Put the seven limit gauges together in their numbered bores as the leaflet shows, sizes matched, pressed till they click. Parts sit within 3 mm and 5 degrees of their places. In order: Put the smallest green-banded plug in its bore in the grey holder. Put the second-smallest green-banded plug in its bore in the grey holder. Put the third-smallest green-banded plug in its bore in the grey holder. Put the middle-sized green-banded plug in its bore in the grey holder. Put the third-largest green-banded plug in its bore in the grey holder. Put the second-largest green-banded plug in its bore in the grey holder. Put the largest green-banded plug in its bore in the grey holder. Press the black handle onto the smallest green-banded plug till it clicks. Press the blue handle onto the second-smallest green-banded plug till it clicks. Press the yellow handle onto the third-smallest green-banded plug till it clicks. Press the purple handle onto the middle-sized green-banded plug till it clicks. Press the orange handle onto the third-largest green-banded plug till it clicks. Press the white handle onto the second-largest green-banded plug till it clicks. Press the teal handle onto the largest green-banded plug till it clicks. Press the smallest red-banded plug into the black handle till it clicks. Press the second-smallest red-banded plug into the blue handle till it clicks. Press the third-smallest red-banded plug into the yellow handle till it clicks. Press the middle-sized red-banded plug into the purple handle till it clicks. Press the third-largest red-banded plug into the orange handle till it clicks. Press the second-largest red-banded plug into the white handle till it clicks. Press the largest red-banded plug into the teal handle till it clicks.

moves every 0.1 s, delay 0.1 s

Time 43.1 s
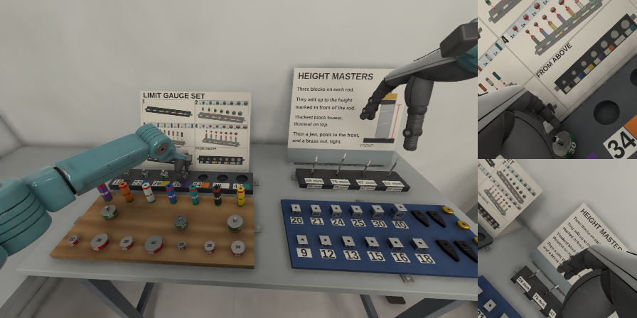C536 R572544330500600500497500600096t515488623i521606624m504606625e619544279 L455615381500600500494500400034t515487624i515420626m506457572e415562295

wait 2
L500496500
L500490500
L501482497e495489500
L502476492e490486498
L503471482
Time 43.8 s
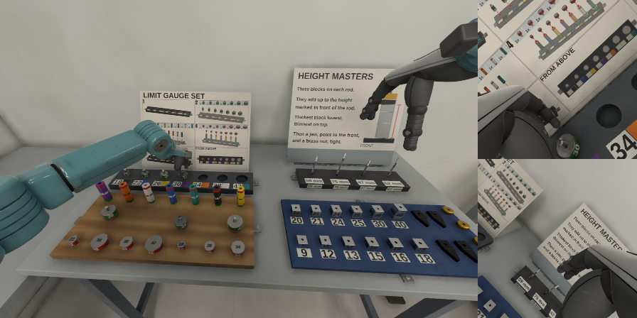C536 R572544330500600500497500600096t515488623i521606624m504606625e619544278 L455611381500600500494500400034t515488624i515420626m506457574e414560295

L506471471500501500500
L507474462
L508479457
L509487455
L510497454e482497488
